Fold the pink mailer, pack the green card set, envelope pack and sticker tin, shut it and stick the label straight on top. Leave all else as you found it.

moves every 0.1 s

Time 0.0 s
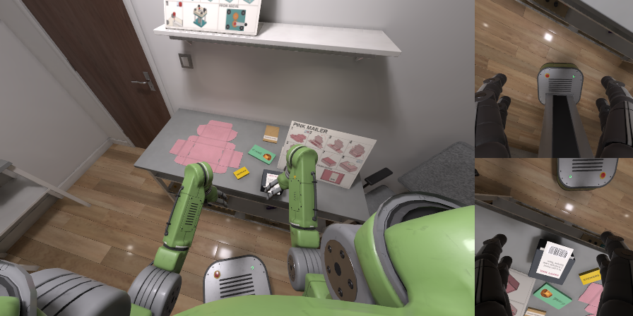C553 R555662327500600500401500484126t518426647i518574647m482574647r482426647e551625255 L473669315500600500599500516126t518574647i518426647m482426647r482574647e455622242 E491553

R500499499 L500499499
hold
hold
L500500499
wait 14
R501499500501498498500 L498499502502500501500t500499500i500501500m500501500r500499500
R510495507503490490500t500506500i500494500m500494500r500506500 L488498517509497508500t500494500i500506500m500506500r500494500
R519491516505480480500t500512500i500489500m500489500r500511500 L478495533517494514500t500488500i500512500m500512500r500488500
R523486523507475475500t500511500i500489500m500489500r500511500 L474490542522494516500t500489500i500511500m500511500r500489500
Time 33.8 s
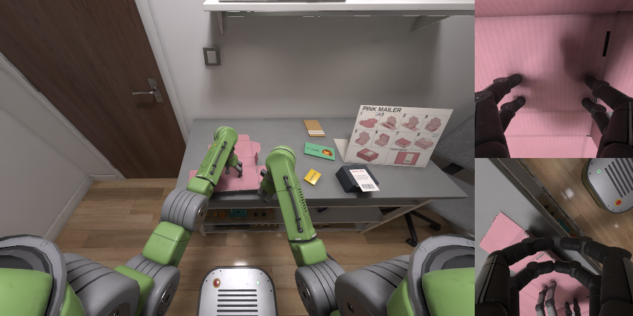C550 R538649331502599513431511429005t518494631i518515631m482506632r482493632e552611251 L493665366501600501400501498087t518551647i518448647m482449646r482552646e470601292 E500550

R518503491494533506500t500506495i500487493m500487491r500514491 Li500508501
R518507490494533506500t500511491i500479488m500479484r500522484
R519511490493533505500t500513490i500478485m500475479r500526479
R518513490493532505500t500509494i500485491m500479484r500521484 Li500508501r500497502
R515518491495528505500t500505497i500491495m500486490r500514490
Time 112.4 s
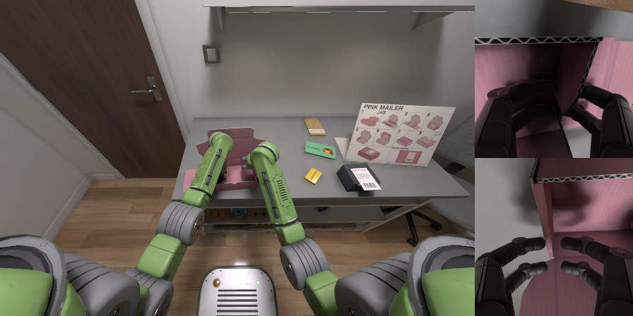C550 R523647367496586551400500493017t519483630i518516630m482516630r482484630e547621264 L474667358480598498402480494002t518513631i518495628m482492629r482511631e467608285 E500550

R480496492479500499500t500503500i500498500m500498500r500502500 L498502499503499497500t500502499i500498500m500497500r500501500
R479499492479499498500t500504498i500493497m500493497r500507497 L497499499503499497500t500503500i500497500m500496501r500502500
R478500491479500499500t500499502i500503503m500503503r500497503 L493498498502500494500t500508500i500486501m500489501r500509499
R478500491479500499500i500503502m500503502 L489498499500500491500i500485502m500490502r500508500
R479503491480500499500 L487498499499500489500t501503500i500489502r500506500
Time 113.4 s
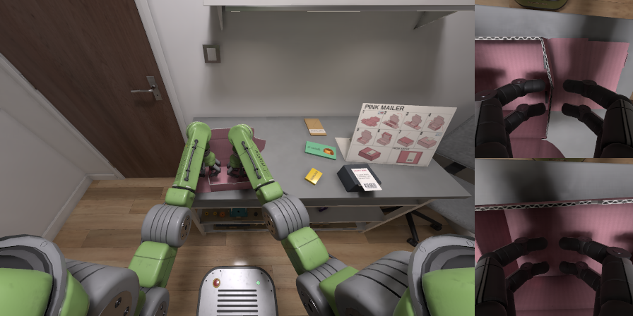C550 R507660359500600500400500493013t519486631i518514630m482514630r482486631e536604287 L468653357499600499400499493020t519518631i518482630m482482630r482519631e460604282 E500550

R501530498 L472477495r500499500
R501519499 L457492494
R500512500 L449507494500500498500
R499511499 L450516495500500495500
R500510498 L454527497501500490500
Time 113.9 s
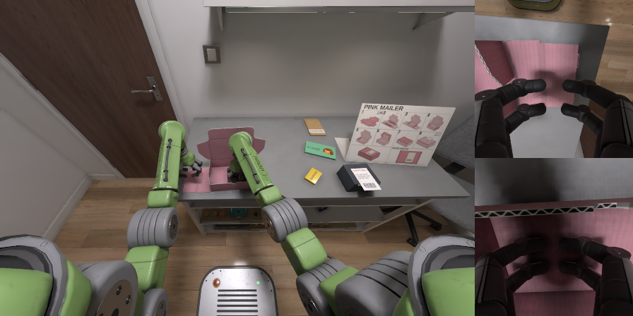C550 R507667360500600501400500493012t519486629i518514629m482514630r482486630e536608288 L446653355505600499400505493019t518518631i518482630m482482630r482518631e452603281 E500550

R500510498m500501501 L460534500501500487500
L473526501501499490500
Rt499500502i500501502 L488512501
Rm500501502 L498503500
Ri500502503m500502502r500500502
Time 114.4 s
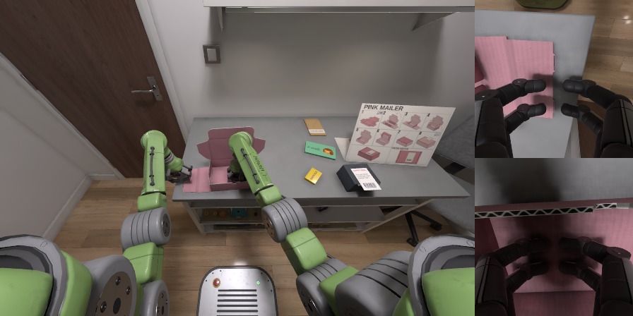C550 R507667360500600501400500493011t518486629i518513629m482514630r482485630e536608288 L437662355516599500402516492019t518518631i518482630m482482630r482518631e446608281 E500550

Rt500499503 L501500500
Ri500503503m500502502
Rt500498503r500500502
Ri500503503m500502502
Rm500503503r500500503
Rt500497504i500504504
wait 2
Rt500496503r500499502 L502505499
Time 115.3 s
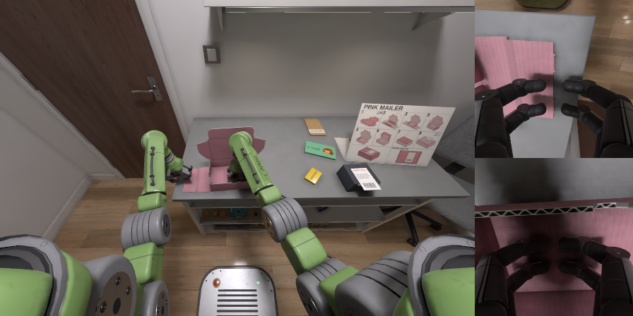C550 R507667360500600501400500493011t518487630i518514630m482514630r482486631e536608289 L437662356516599501402516492019t518518631i518482630m482482630r482518631e446608281 E500550

L504510499
Rt500496504i500505504m500504503 L506513498500499500500
Rt500495504 L506511499
Rr500499502 L507508500
L507503501
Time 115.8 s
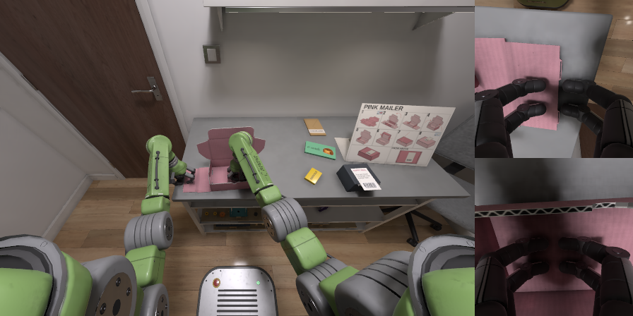C550 R507667360500600501400500493011t518487630i518513630m482514631r482486631e536608289 L440667355516599501402516491019t518518631i518482630m482482630r482518631e447611280 E500550

Ri500506504 L508500501
L507499501
Rt500494504 L506497500
Rm500505503 L506493500
Ri500507504r500499502 L506490500r500498499
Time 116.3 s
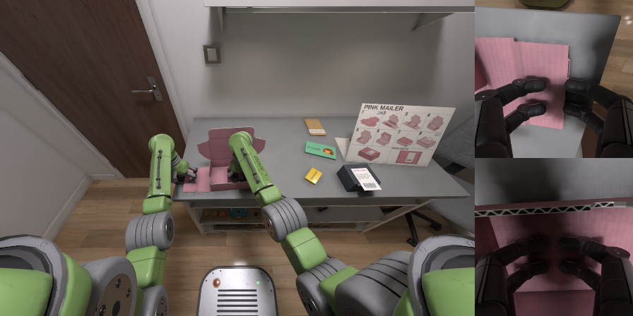C550 R507667360500600501400500493012t518486630i518513630m482514631r482485631e536608288 L443665355516599501402516491022t518521632i518482630m482482630r482521632e448610280 E500550

Rr500499502 L507487500t500497498r500496498
L509486501t500496498
Ri500507504 L512486501
L514488501t500496498m500501500r500496498
L515489501t500495498i500504499m500504499r500493497
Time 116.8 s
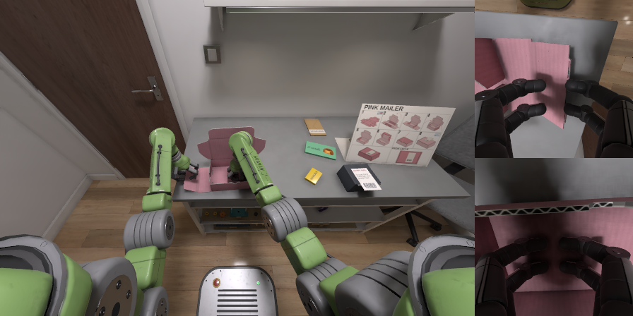C550 R507667361500600501400500493013t518485631i518514630m482514631r482485631e536608289 L446658356515599501402515491023t518521631i518482630m482483630r482522631e449606280 E500550

Ri500508504 L515492501t500494498i500505498m500505498r500492497
Rt501495504 L515495501
Rm500505502 L511499501
L506503500i500502499r500495499
Rt500495504m500505502 L495509499t500498500m500502499r500495499
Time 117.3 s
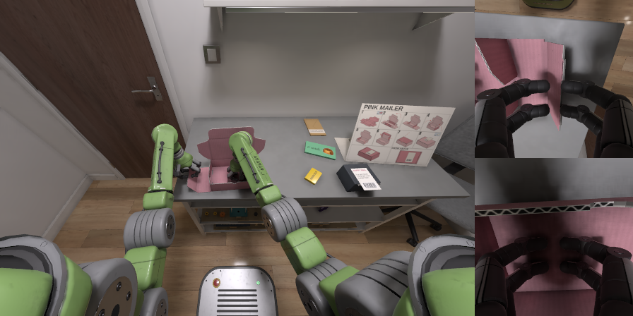C550 R507667361500600501400500493014t519485631i518515631m482515631r482485631e536608289 L449654356515599501402515491012t518515628i518488628m482487629r482516628e450604280 E500550

L486514498499500498500m500501500r500497500
Rr500499501 L484516498500500494500t500500502i500498501m500499501r500498501
Ri500506504m500503502 L487515499501500490500i500499501m500499501r500499501
L490513499501500488500i500499502m500499501
L491511499501500489500r500499501
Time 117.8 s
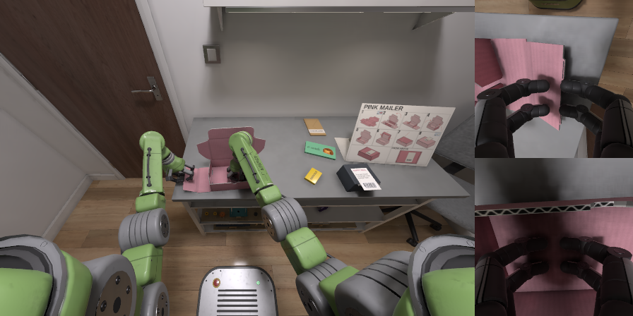C550 R507667360500600501400500493014t519485630i518515631m482516631r482485631e536608289 L442661355529596502405529491012t518515630i518487629m482487629r482515629e445607280 E500550

Rt499495504 L494507499501500493500t500502500i500497501m500497501r500501501
Rm500502502 Lt500502501i500496501m500496501r500503501
Lt500502501i500496501m500496501r500503501
Lm500497501
Rt500495504 L500501500t500501500
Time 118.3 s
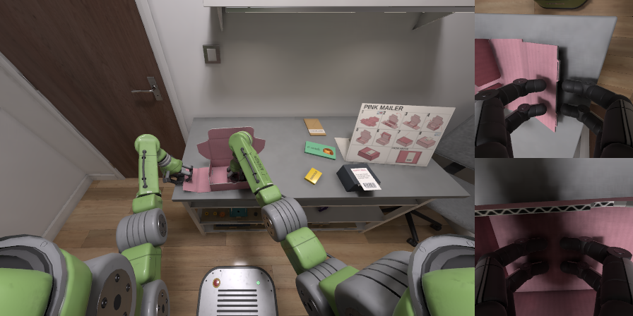C550 R507667360500600501400500493014t518485630i518515631m482516631r482485631e536608289 L441662355533594502406533492019t518517631i518483631m482483631r482518631e443608280 E500550

Rm500501502 L501505501
Ri500505504 L503508501
L509507501
L514502501
Rm500501502 L518500501
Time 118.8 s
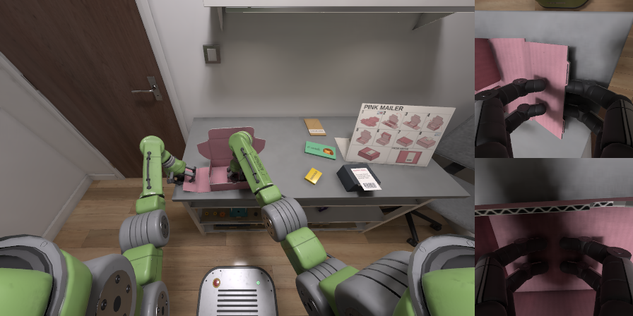C550 R507667360500600501400500493014t518485631i518515631m482515631r482485631e536608289 L445665355533594502406533492019t518518631i518483631m482482631r482518631e445609280 E500550

Rt500496504 L517498501
Rr500500501 L513493501
L508488501
L505485501499500499500
L505484501499500498500
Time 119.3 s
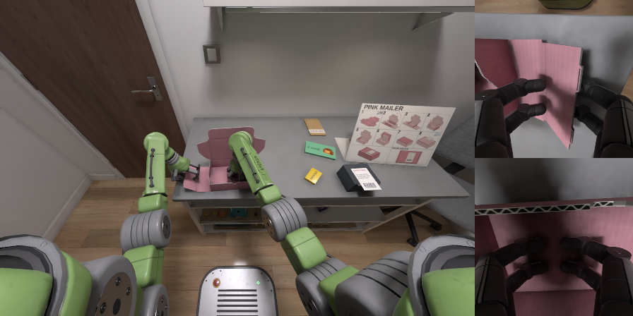C550 R507667360500600501400500492014t518485631i518515631m482515631r482485631e536608289 L450660356533594502406533491020t518518631i518483631m482482631r482518631e446607280 E500550

Rm500500502 L506483501500500497500
L507484500501501496500
Rm500500501 L510483501500500494500
Rt500497504 L512481501500500493500r500499499
L514479502501500492500
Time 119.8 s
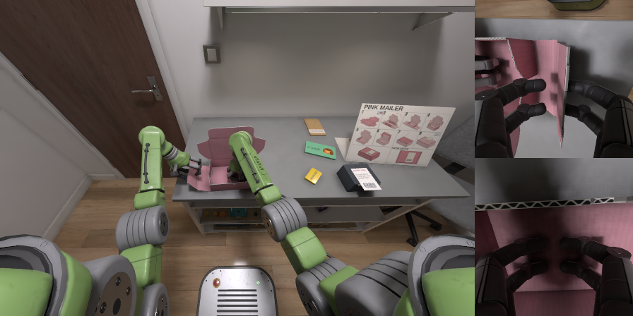C550 R507667360500600501400500492014t518485631i518515631m482515631r482485631e536608289 L455651356542591503410542492020t518519631i518483631m482482631r482519631e446603280 E500550

L516479502501500490500
L518481502501500488500
L519483502501500486500t500499499
L520485502501500484500r500498499
Rt501497504 L521487502501500483500t500499500
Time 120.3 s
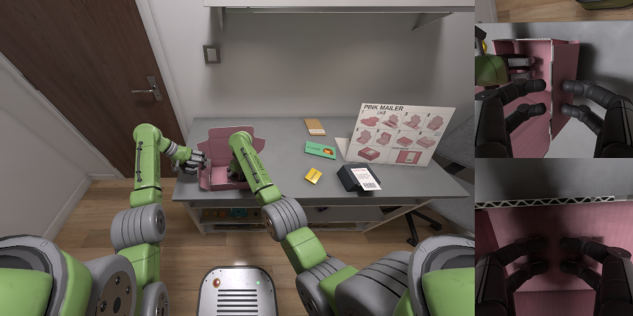C550 R507667360500600501400500492014t518485631i518515631m482515631r482485631e536608289 L464641357562578505422562493019t518518630i518482631m482482631r482519631e445599280 E500550

L523490502501500482500
Rt500497503 L525492502501500482500
Rm500500501r500501500 L525494502502500482500
Ri500504503 L524497501502500482500t500498500i500503500m500503500r500497500
L520502501501500485500t500497499i500505498m500505498r500496499
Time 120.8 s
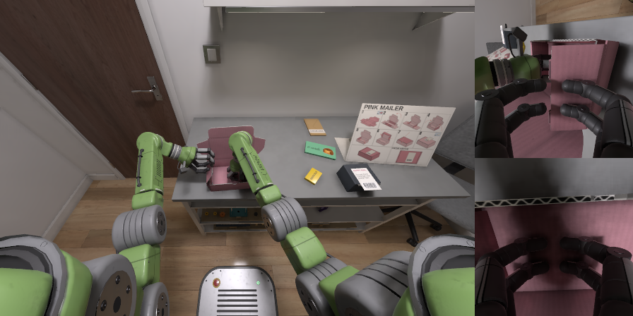C550 R507667360500600501400500493014t519485631i518515631m482515631r482486631e536608289 L477638358583555506445583495017t518516630i518484631m482484631r482516630e445601280 E500550

Rt500498503 L513506501501500488500t500491495i500515492m500515492r500487493
Rr500499500 L502510500500500493500t500485491i500522486m500522486r500479487
L491513499t500488493i500517489m500517489r500483490
Rm500499500 L484514499t500495499i500507498m500509497r500491497
Rt500498502 L481514498500500502500t500507505i500491506m500492506r500509507
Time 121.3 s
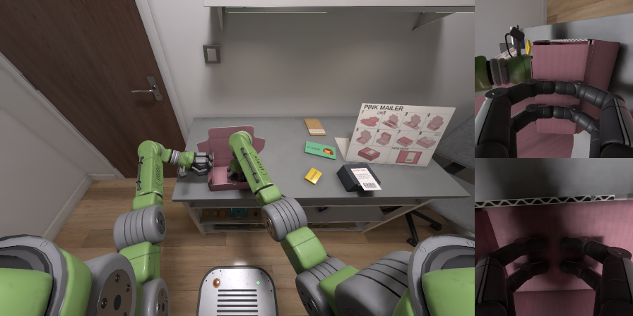C550 R507667360500600501400500493014t519485631i518515631m482515631r482485631e536608289 L474643358587548506452588495000t518507626i518495626m482494626r482506626e443604281 E500550

Ri500503503 L483514498t500507505
L490510499r500508504
Lm500495502r500503501
L500501500
Rt500499503 Lm500497501
R501500500500500500500m500500501r500500501 L501500500
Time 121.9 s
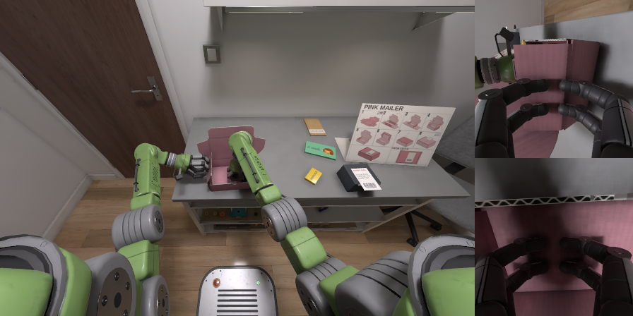C550 R507667360500600501400500493014t519485630i518515630m482514630r482485630e536608289 L470646357587550506451587495012t518514631i518487631m482486630r482514631e442605281 E500550

Rt500500503i500503504 Lm500498501
Rt500499501
Ri500502502m500500499r500501499
hold
R501504498 L500500499
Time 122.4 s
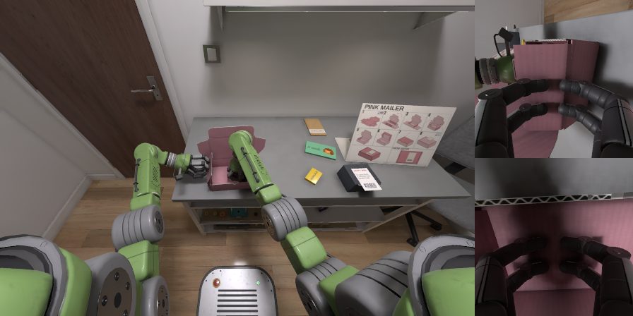C550 R507667360500600500400500493015t519485632i518515632m482514631r482485631e536608288 L470646357587550506451587495012t518514631i518487631m482485631r482514631e442605281 E500550

R501509499t499500500i500502501 L498502499501500499500m500500501
R501513498e500503500 L497506499e498509499
R501513498t500501500e500502499 L500513500501499499500e500514499
Rt500500501 L505516501500499501500m500501500
Rt500500501i500500501m500499500r500501500 L510513502500500506500
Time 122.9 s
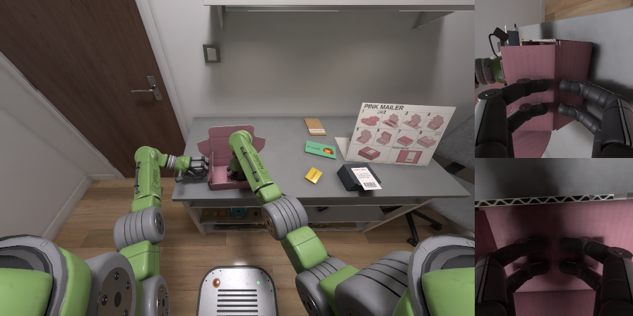C550 R507666361499600501400500492014t518485629i518515630m482514630r482486630e536606289 L470649358587549508452587496012t518514631i518487631m482485631r482514631e442608281 E500550

Rt500502500i500496499m500496499r500504499 L512508502499500510500
Rt500504498i500493497m500493497r500507497 L511507501499500511500
Ri500492497m500493497r500507497 L509511500498500511500
Rt500502500i500495499m500496499r500504499 L508513500498500509500i500498503
Rt500500503i500500502m500501502r500499502 L507513500498501506500m500499504
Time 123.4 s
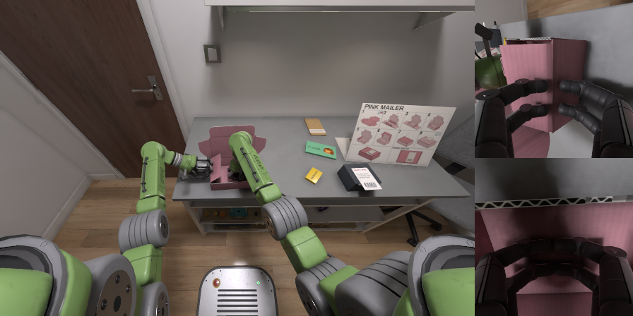C550 R507667361500600501400500492001t518490626i518507626m482507626r482493626e536607290 L473651359578562508438578495013t518514631i518485628m482486628r482514631e445608280 E500550

Rt500498504i500503503m500503503r500497503 Li500500504
Rt500497504i500504504m500504503r500496503 L505510500499500502500
Rt500496504i500505504m500505503r500495503 Lm500501504
Li500502503
Ri500506504m500505503r500495503
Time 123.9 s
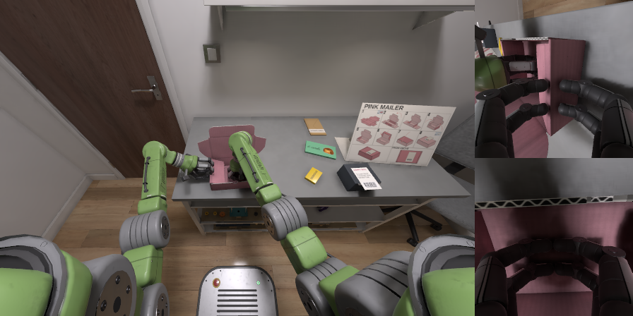C550 R507667361500600501400500492001t518491626i518507626m482508627r482492627e536607290 L473652359576564508436577495013t518514631i518485630m482486630r482514631e446608280 E500550

Rt500495504m500505503 L505508500498500503500t500502500i500498503m500498503r500502500
Rr500495503 L506508500498500511500m500497503
L507508500497500518500t500502500i500497503m500496503r500502500
L508509501497501521500
Rm500504503r500496503 L508509501497501521500m500495504
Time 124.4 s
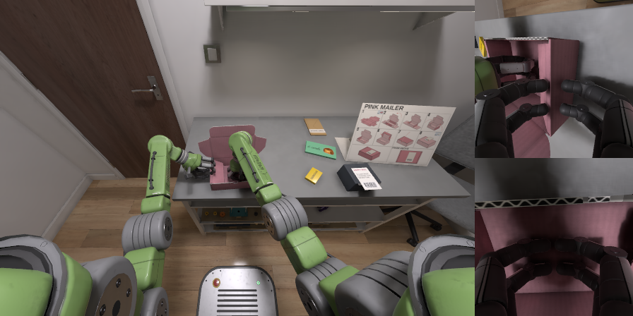C550 R507667361500600502400500493004t518489627i518509627m482510627r482489627e536607290 L473653359562578506422563494015t518516631i518485629m482486629r482516631e449607280 E500550

L508510501497500522500i500496505
Ri500504503 L508512501497500521500t500503500i500491505m500490505r500504500
L508514501497500519500i500490506m500488506
L507517501497500517500t500503500i500488507m500486507r500503500
L508519501498500515500i500486509m500485509
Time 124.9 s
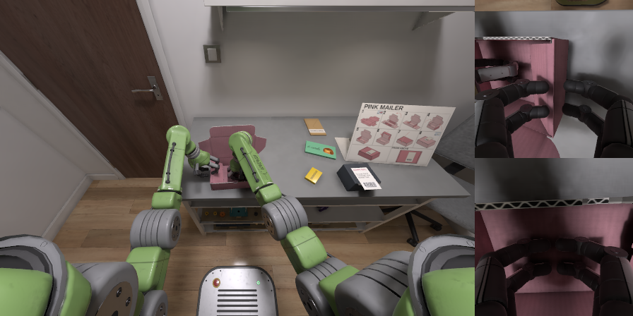C550 R507667362500600502400500493005t518489627i518510627m482511628r482489628e536607290 L473653360533594504406534493017t518519631i518486625m482487626r482520631e455604282 E500550

L508521501498500513500t500502500i500483510m500481510r500502500
L508523501497499513500t500502500i500480512m500479511
L508524501497499514500i500478513m500476512
L509525501497499515500i500476515m500474514
L507523501499500515500t500498500i500477517m500496503r500498500
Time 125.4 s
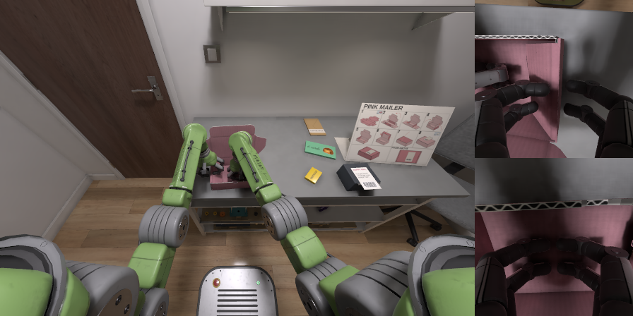C550 R506667362499600502400500492006t518489628i518511628m482511628r482489628e536607290 L475657359512599502401512492027t518522631i518478629m482467636r482522631e459604284 E500550

L502514502504500513500i500483510m500511496
L500500502511500510500i500497503m500514494
L499497502516500507500t500495498i500501501m500501500r500493497
L499497502519500506500t500488494i500521493m500508499r500483491
L499497504520500505500t500483490i500533484m500519493r500476484
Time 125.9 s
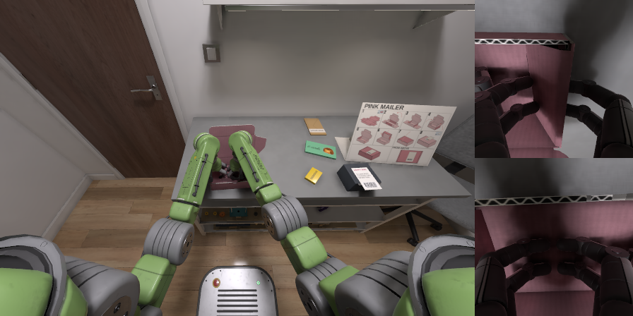C550 R507667361500600502400500493006t518489628i518511628m482512628r482489628e536606289 L474660360495598520400496492033t518516629i518467638m482474634r482517630e461611273 E500550

L501496504520501505500i500531485m500523489r500478485
L503493505520502505500t500485493i500519485m500516486r500479487
L503492504521502506500t500488495i500512490m500510490r500482490
L503490504521502506500t500492497i500502496m500503496r500487493
L503489503521502506500t500498500i500491504m500496501r500495497
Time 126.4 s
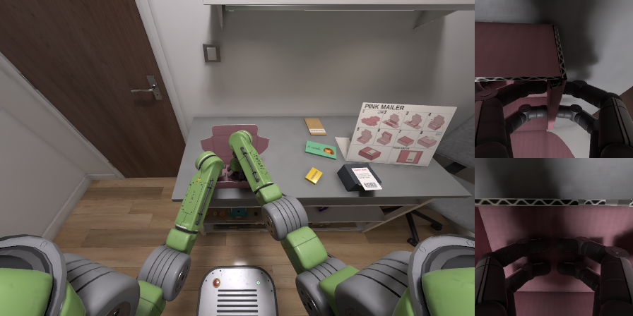C550 R507667361500600501400500493007t518488628i518511628m482511628r482488628e536606289 L473658363487584552401490492006t518506627i518485626m482485626r482507627e460620258 E500550

L503489504521503506500t500501500i500488505m500493502r500499498
L503490504520503507500t500500499i500494503m500498500r500497497
L502493503519503509500i500505497r500495497
L501496503517503510500t500496497i500512493m500506497r500492494
L500497502514503509500t500495497i500512493m500508496r500492495
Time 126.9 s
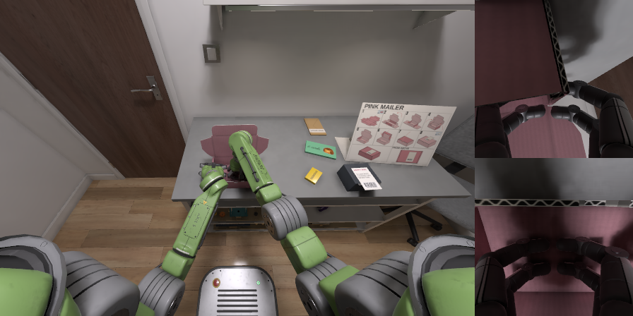C550 R507667361500600501400500493007t518488628i518511628m482511628r482488628e536606289 L473653365481560577403479492009t518507626i518482627m482483626r482503624e456626246 E500550

L500498501509502506500t500493498i500509496m500509497r500493497
L500498501505501503500t500492498i500510497r500494500
Li500509497m500504500r500495500
Lt500493498i500508498m500503500r500496500
Lt500491495i500514494m500507497r500493496
Lt500487491i500520489m500514492r500487490
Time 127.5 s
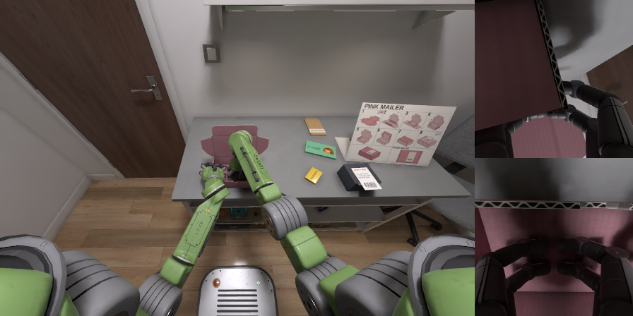C550 R507667362500600502400500493007t518488628i518511628m482511628r482488628e536606289 L473652365479552583404474492007t518504628i518481628m482487626r482499625e455628243 E500550

L499500502i500521489m500515492
L499501502t500485490i500523488m500516491r500485489
L499501502500500499500m500515492
L499501502500500497500
L498501502501499495500
L498501501501499495500
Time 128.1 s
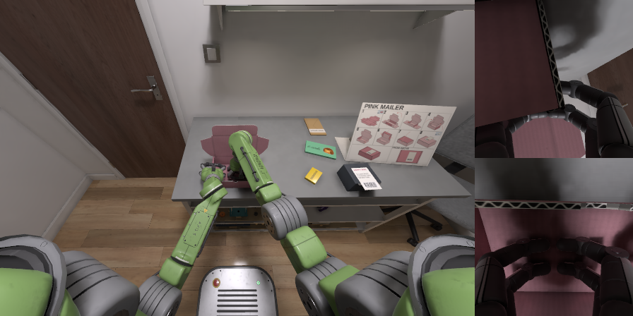C550 R507667362500600502400500493007t518488628i518511628m482511628r482488628e536606289 L472652365482553583403478492006t518503628i518480628m482487626r482499626e455628243 E500550

L498500501501500494500
L498500502501500494500
L498500501501500494500
L498500501501500494500
L498500501501499495500
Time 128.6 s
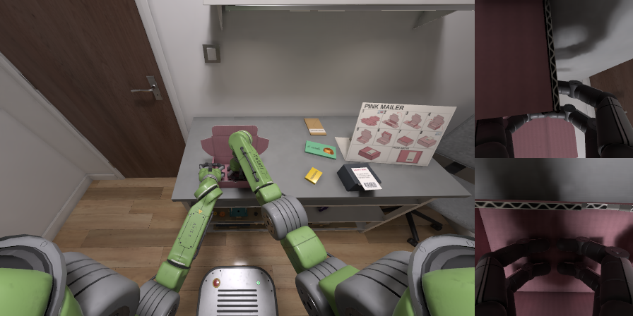C550 R507667361499600502400500493007t518488628i518511628m482511628r482488628e536606289 L472652365488553584401489492005t518502628i518481629m482487626r482498626e454628240 E500550

hold
hold
L500502501498500500500
L500505501496500500500
L500507501494500499500
